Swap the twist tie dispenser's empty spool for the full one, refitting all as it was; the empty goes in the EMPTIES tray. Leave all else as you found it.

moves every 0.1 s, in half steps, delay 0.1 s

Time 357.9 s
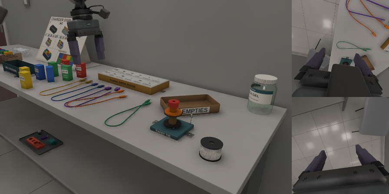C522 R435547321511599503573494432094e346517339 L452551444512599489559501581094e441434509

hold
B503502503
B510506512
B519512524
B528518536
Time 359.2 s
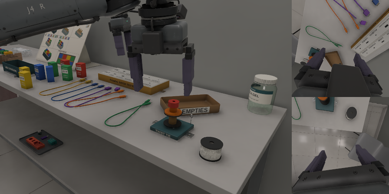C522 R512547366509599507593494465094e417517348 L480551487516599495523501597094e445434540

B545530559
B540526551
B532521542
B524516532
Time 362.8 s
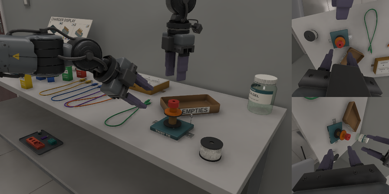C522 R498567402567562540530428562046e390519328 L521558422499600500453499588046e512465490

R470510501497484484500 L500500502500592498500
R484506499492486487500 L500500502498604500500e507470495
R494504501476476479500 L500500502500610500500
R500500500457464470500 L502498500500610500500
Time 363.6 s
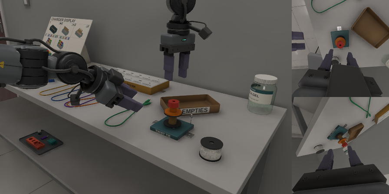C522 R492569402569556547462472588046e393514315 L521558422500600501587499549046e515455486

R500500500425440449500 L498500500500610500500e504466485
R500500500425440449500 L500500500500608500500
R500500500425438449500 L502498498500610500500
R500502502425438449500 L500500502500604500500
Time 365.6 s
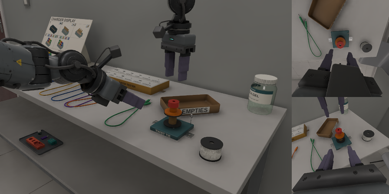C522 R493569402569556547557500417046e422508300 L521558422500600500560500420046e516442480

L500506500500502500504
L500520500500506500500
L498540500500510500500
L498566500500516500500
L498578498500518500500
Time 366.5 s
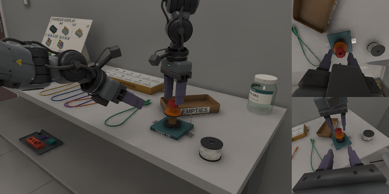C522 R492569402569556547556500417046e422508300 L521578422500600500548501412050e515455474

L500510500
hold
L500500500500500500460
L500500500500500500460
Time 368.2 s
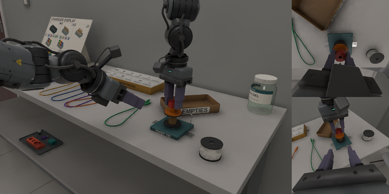C522 R492569402569556547556500417046e422509300 L521581422500600500569500427033e514461475

L500498500500392500500
L500498500500390500500
L500498500500392500500
L500498500500392500500
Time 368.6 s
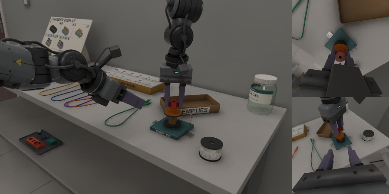C522 R492569402569556547556500417046e422509300 L521581422500600500600500499033e512470482

L500498500500390500500
L500498500500390500500e490524512
L500498500500390500500
L500498500500392500500
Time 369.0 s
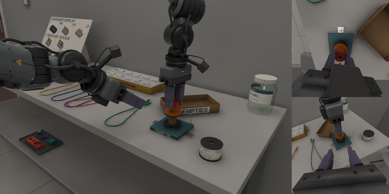C522 R492569402569556547556500417046e422509300 L521581422500600500568500573033e509476485

L498496500500392500500e489522508
L498496500500390500500
L498496500500390500500
L500496500500392502500
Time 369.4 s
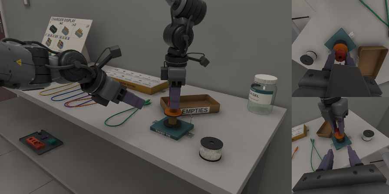C522 R493569402569556547556500417046e422509300 L521581422500600500492500600033e506482487

L500496500500390502500
L500496500500390502500e490516502
L500496500500390502500e502498498
L500496500500390502500e504496497
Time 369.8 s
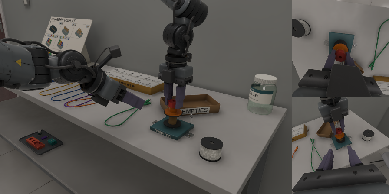C522 R492569402569556547556500417046e422509300 L521581422500600500421500561033e503487489

L500496500500392502500e502496500
L500496500500392502500e502494500
L500496500500390502500e500498500
L500496500500390500500e502496500
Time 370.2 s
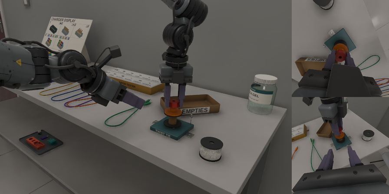C522 R492569402569556547556500417046e422508300 L521581422500600500401500483033e503487488

L500496500500390500500
L500496500500390500500e500500502
L500494500500390500500
L500494500500394500500e492512503
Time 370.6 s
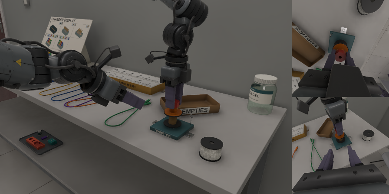C522 R492569402569556547556500417046e422508300 L521581422500600500447500415033e503487488

L500494500500402500500
L500494500500420500500
L500494500500454500500
L500494500500484500500
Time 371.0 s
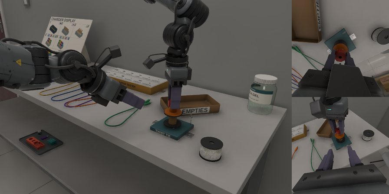C522 R492569402569556547556500417046e422509300 L521581422500600500516500401033e501491488

hold
hold
L500494500500500500512
hold
hold
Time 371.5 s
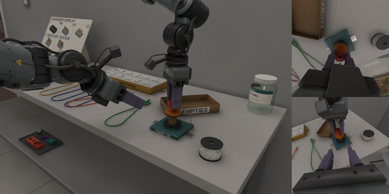C522 R492569402569556547556500417046e422509300 L521581422500600500524500403033e500491488

hold
L500502502500506500500
L500502502500534500500
L500500500500566500500
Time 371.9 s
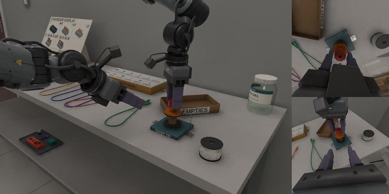C522 R492569402569556547556500417046e422509300 L521580422500600500518500402045e500491489

L500500500500590500500e516476499
L498502500500604500500
L500500500500608500500
L500500500500610500500
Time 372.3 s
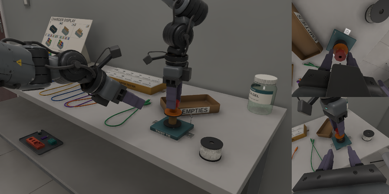C522 R493569402569556547556500417046e422509300 L521580422500600500451500413045e503487488

L500500500500610500500e517468493
L500500500500610502500
L500498500500610500500
L500500500500610500500
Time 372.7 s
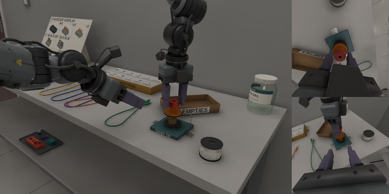C522 R493569402569556547556500417046e422508300 L521580422500600500402500478045e507481487

L500500500500608500500e516466487
L502500500500608500500
L500500500500610500500
L498500500500610500500
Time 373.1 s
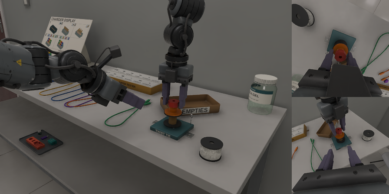C522 R493569402569556547556500417046e422509300 L521581422500600500418500557045e510474484

L500500500500610500500e513464480
L502500500500610500500
L500498500500608500500
L498500500500608500500
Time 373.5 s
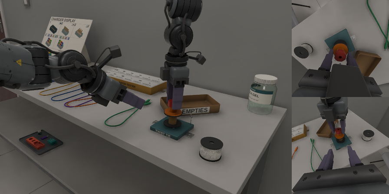C522 R493569402569556547556500417046e422509300 L521581422500600500487500599045e513467480

L500500500500610500500e504482489
L502500500500610500500e501494496
L500500500500608502500e499502504
L500500500500610500500e500500500
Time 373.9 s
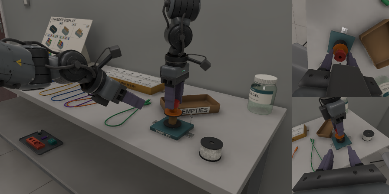C522 R492569402569556547556500417046e422509300 L521581422500600500565500576045e514462477

L500500500500610500500e500498500
L500500498500608500500e499502504
L500500500500610500500e499504504
L500500502500610500500e500500502
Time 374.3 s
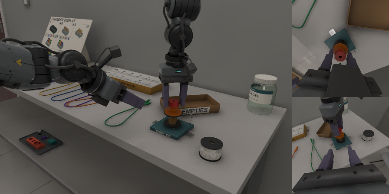C522 R493569402569556547556500417046e422508300 L521581422500600500600500504045e513463478

L500500500500610500500e501498496
L500500498500608500500
L500500498500596500500
R500500500 L500500500500580500500
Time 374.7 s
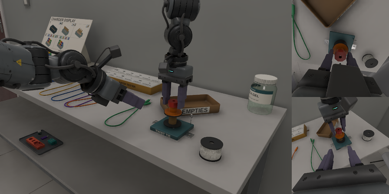C522 R492569402569556547556500417046e422509300 L521581422500600500571500430045e514461476

L500500500500548502500
hold
L500500502
L500500502500498500460
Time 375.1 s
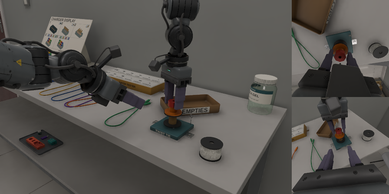C522 R492569402569556547556500417046e422509300 L521581422500600500547500412045e514458473

L500500500500500500460
L500500498500500500460
hold
L500500500500500500461
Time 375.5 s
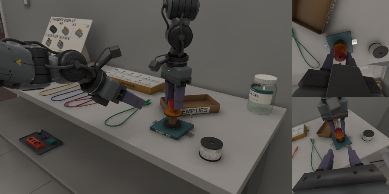C522 R492569402569556547556500417046e422509300 L521581422499600500548501412036e514458473

hold
L500500500500494500500
L500500500500466500500
L500500500500434498500
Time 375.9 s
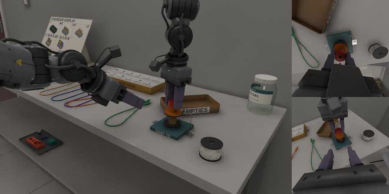C522 R492569402569556547556500417046e422509300 L521581422499600500552501415035e514458473

L500500500500410498500
L500500500500396500500
L500500500500392500500
L500500500500390500500
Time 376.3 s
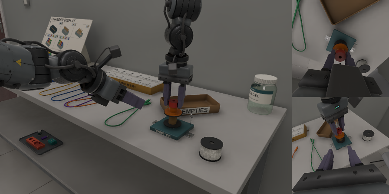C522 R492569402569556547556500417046e422509300 L521581422500600500595500469035e513464478

L500498500500390500500
L500498500500392500500
L500498500500392500500
L500498500500390500500
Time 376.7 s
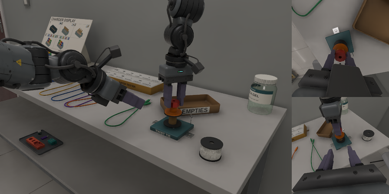C522 R492569402569556547556500417046e422509300 L521581422500600500587500549035e511472483

L500498500500390500500
L500498500502392500500
L498498500502390500500
L498498500500390500500
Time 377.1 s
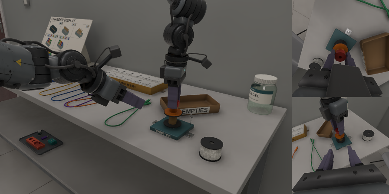C522 R492569402569556547556500417046e422509300 L521581422500600500523500597035e507479487

L498498500500392500500
L498498500500392502500
L500498500500390502500e488520502
L500498500500390502500e498504498
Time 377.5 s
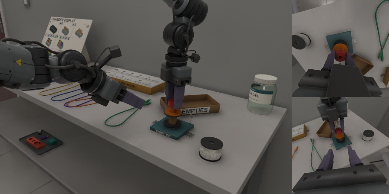C522 R492569402569556547556500417046e422509300 L521581422500600500443500582035e504486489

L500498500500392502500e502498498
L500498500500392502500e502498498
L500496500500390502500e502498498
L500496500500390502500e500500498
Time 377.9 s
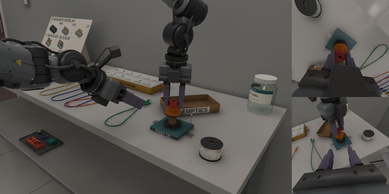C522 R492569402569556547556500417046e422509300 L521581422500600500401500514035e503487489

L500496500500390502500e504496497
L500496500500390502500e502496500
L500496500500390502500e502496500
L500496500500390500500e502496500
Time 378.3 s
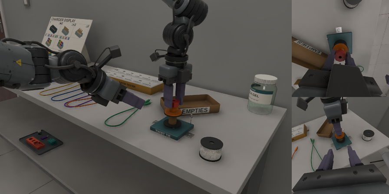C522 R492569402569556547556500417046e422509300 L521580422500600500423500436035e503486488

L500496500500390500500e500500502
L500496500498392500500
L500496500500404500500
L500496500500420500500
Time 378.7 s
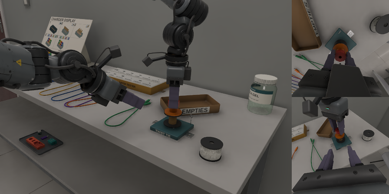C522 R492569402569556547556500417046e422509300 L521580422500600500494500400035e503488488

L500496500498452500500
hold
L500496500500498500500
hold
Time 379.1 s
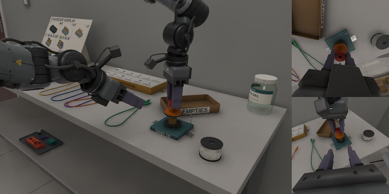C522 R492569402569556547556500417046e422509300 L521580422500600500523500403035e501491489

hold
L500496500500500500510
hold
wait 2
L500500502500506500500
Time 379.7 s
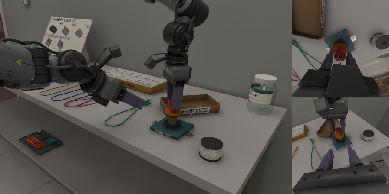C522 R492569402569556547556500417046e422509300 L521580422500600500524500403045e501490489

L500500500500534500500e508486501
L500500500500566500500
L500500500500590500500
L500502500500604500500
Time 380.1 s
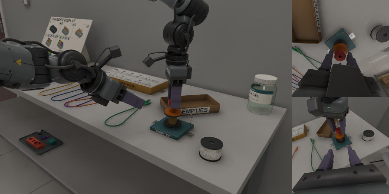C522 R492569402569556547556500417046e422509300 L521580422500600500498500400045e502488489

L500500500500608500500e517470495
L500500500500610500500
L500500500500610500500
L498500500500610502500
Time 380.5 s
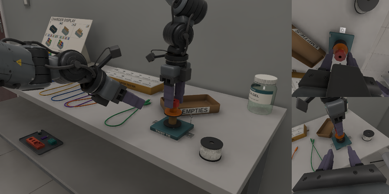C522 R492569402569556547556500417046e422509300 L521580422500600500426500432045e506482488

L500500500500608500500e517466489
L502500500500608500500
L500500500500610500500
L500500500500610500500
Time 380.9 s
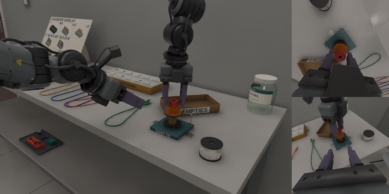C522 R492569402569556547556500417046e421508300 L521580422500600500400500498045e509476485

L500500500500610500500e514466484
L500500500500608500500
L500500500500608500500
L500500500500610500500e511462478
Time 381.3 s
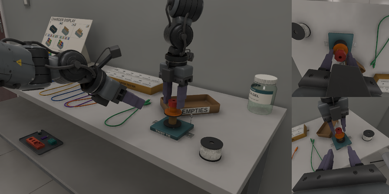C522 R492569402569556547556500417046e422509300 L521580422500600500440500580045e512469482

L500500500500610500500
L500498500500608500500e505482491
L500500500500608500500e500502500
L500500500500610500500e499504504
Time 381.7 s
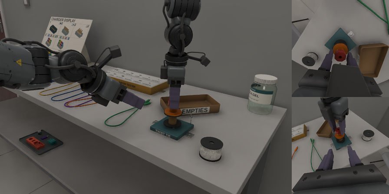C522 R493569402569556547556500417046e422509300 L521580422500600500518500598045e514463478

L500500500500610500500e500498500
L500500500500610500500e501496496
L500500500500610502500e500498500
L500500500500608500500e500500500
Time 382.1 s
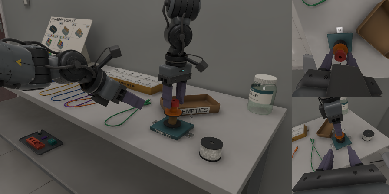C522 R492569402569556547556500417046e422509300 L521580422500600500585500552045e514462478

L500500500500608500500e500498500
L500500500500610500500e500502500
L502500500500610500500e500502500
L500500500500608500500e501494496
